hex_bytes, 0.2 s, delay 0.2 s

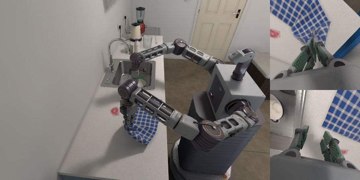R -3 816 1076, -4 100 1, -12 0 -99, 49. L -33 720 601, 1 100 0, 67 0 -74, 4. Camera 1844, 0 64 77, 100 0 0

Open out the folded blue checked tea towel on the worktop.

7D290A8487EB7E88038F676B8D885C80981A998FFF
